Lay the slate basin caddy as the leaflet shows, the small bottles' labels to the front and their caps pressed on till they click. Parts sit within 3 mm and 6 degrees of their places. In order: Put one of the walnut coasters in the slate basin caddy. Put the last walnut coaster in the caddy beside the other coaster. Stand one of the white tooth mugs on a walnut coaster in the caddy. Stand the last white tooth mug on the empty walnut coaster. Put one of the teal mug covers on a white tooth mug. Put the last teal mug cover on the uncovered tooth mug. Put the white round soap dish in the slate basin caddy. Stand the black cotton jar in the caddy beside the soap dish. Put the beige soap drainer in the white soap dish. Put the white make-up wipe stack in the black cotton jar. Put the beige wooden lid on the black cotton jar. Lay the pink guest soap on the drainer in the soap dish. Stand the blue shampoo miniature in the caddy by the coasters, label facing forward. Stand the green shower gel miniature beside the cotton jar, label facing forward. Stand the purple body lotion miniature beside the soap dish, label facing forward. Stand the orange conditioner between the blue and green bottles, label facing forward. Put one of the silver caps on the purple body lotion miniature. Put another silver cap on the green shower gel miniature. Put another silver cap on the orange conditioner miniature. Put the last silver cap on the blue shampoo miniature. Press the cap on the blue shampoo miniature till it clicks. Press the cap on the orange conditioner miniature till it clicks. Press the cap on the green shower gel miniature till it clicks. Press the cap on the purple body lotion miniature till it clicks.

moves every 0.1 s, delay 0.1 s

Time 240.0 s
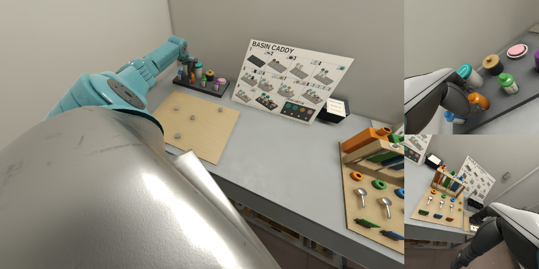C556 R639569206500600500583500556096t515488623i521606624m504606625e593565141 L487616437500600499476500403013t515472625i515433626m507455564e450564349

L500500499500466500500
L500500500500466500500
L501500500500466500500
L501500499500470501500
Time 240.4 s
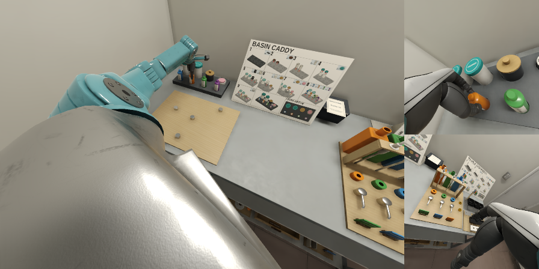C556 R639569206500600500583500556096t515488623i521606624m504606625e593565141 L487616437501600500523499403013t514472624i515433626m507455563e456566349

L501500499500477501500
L500500500500486500500
L500500500500494500500
hold
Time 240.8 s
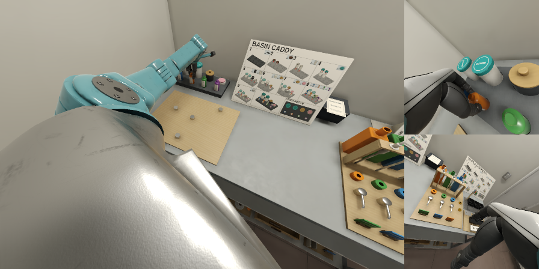C556 R639569206500600500583500556096t515488623i521606624m504606625e593565141 L487616437501600500555499416013t514472624i515432626m507455563e467565351

hold
Lt501493498i501507498
Lt500498500i500502500
Lt500501500i500499500
Lt500501500i500498500
Lt500502500i500498500
Lt500502500i500498500
Lt500506500i500495500m500501502
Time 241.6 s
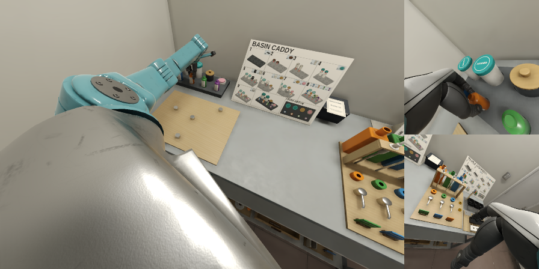C556 R639569206500600500583500556096t515488623i521606624m504606625e593565141 L487616437500600500556500417016t514474625i515431626m507455563e468565351

Li500496500m500501505
Lt501504500m500502507
Lm499501507
Lm499500506
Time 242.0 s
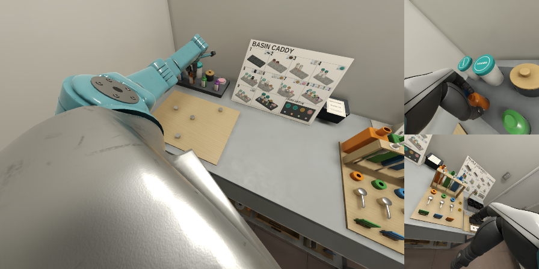C556 R639569206500600500583500556096t515488623i521606624m504606625e593565141 L487616437500600500556500417023t514479625i515426626m507456568e468565351

hold
L500499500i500501500
hold
L500497500m500500501
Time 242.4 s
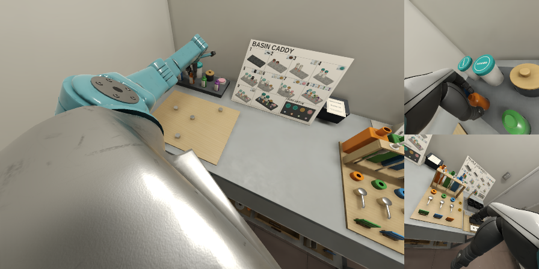C556 R639569206500600500583500556096t515488623i521606624m504606625e593565141 L487616437500600500556500417024t515480625i515426626m506457573e468565351

L500489500
L500479500t500498500i500503500
L499470498i500502500
L497467495500502500500e483490503
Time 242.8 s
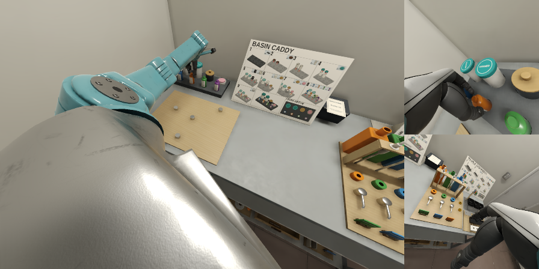C556 R639569206500600500583500556096t515488623i521606624m504606625e593565141 L487611437501600500556500417023t515480625i515426626m506457574e466564351

L496476490500509500500
L494486485500516500500
L492493480500519500500
L491495478500519500500
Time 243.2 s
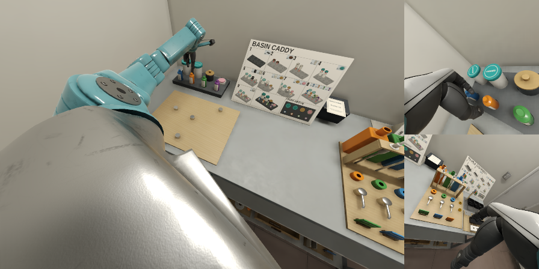C556 R639569206500600500583500556096t515488623i521606624m504606625e593565141 L486601433500600500546500411021t515478625i515428626m506457574e455562351

L492497479499516500500
L493498482499513500500e465475493
L494500483499512499500e469472493
L496500483499512499500e475486490
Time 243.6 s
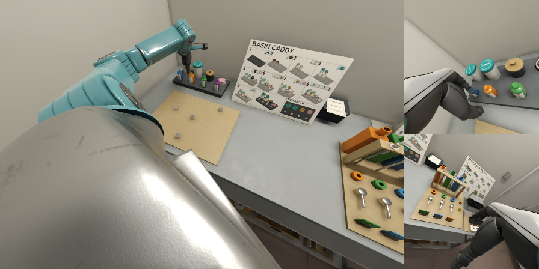C556 R639569206500600500583500556096t515488623i521606624m504606625e593565141 L482599425500600500523501403021t515478625i515428626m506457574e437555347

L496501483499513500500e481506487
L494503483500514500500e482520483
L492504481500516500500e482525480
L490504479500518500500
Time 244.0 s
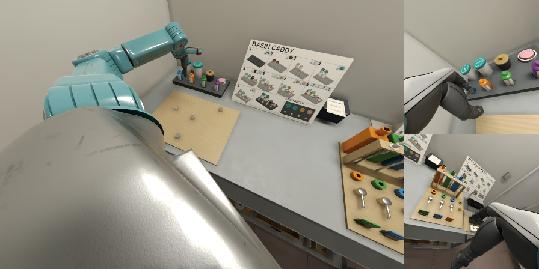C556 R639569206500600500583500556096t515488623i521606624m504606625e593565141 L481600418500600500507500400021t515478625i515428626m506457574e428555342

L490504477500519500500
L491506477500519500500
L491507477500519500500
L491509477499519500500
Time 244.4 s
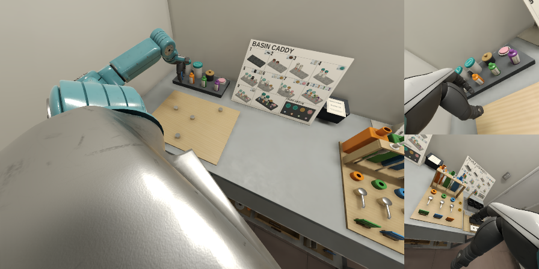C556 R639569206500600500583500556096t515488623i521606624m504606625e593565141 L477601408500600500477501403021t515478625i515428626m506457574e421566332

L491510477499519500500
L492511477500520500500
L491513475500520500500
L490516473500520500500
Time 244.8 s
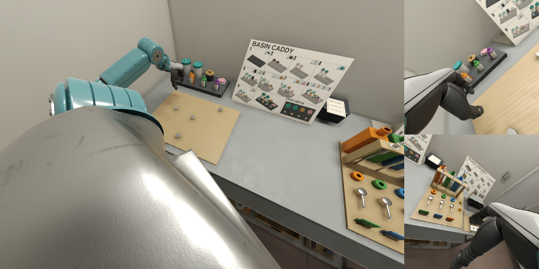C556 R639569206500600500583500556096t515488623i521606624m504606625e593565141 L473606398501600500450500413021t515478625i515428626m506457574e415571322

L491517475500519500500
L492516478500519501500
L494516483500519501500
L495517486499518500500
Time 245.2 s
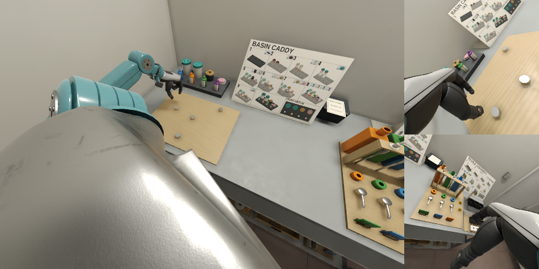C556 R639569206500600500583500556096t515488623i521606624m504606625e593565141 L470611388501600501430501428021t515478625i515428626m506457574e411574313

L496519491499511500500
L498519495500504500500
L500513497500501500500
L500505499
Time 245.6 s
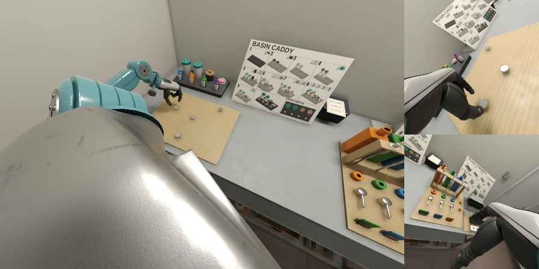C556 R639569206500600500583500556096t515488623i521606624m504606625e593565141 L468620383500600500417500444021t515478625i515428626m506457574e410575310

hold
hold
L500506500
L500512500t500497500i500504500
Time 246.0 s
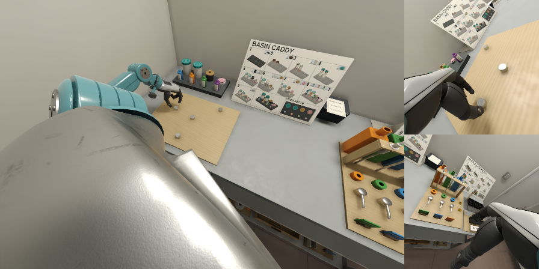C556 R639569206500600500583500556096t515488623i521606624m504606625e593565141 L467621383500600500417500444021t515478625i515428626m506457574e410576310

L499515500t500495500i500507500e500501498
L499514499500499500500
L500509499t500495500i500507500
Lt500495500i501507500
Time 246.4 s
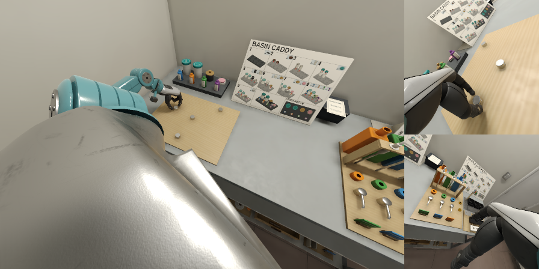C556 R639569206500600500583500556096t515488623i521606624m504606625e593565141 L467627383500600500417500444014t515474625i515433626m506457574e411577309

Li501507500
Lt500499499i500503499
L499500500t500495499i500506498m500500499
Lt501491498i501509497m500500497
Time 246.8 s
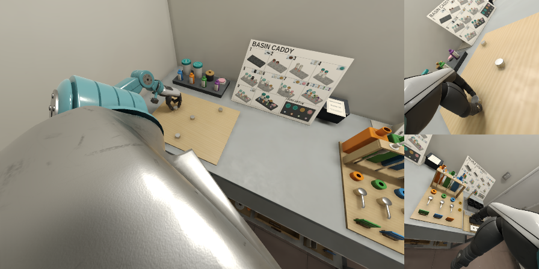C556 R639569206500600500583500556096t515488623i521606624m504606625e593565141 L467628383500600500417500444010t515472625i516437627m506457574e411577309

hold
Lt500490498m500500497
Li501509498m500500497
Lt500491498m500500497
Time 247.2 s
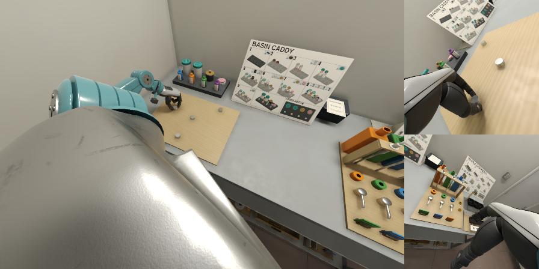C556 R639569206500600500583500556096t515488623i521606624m504606625e593565141 L467628383500600500417500444009t515471625i515438626m506457571e411577309

L500499500m500500497
L500493500
L502485501t501492498m500500497
L508476504
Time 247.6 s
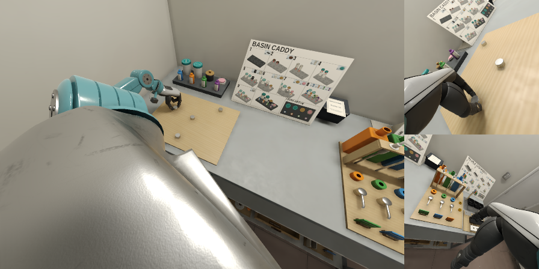C556 R639569206500600500583500556096t515488623i521606624m504606625e593565141 L467627383500600500417500444009t515471625i515438626m506456568e411577309

L515470509
L523468514m500500497
L529469518
L533471520
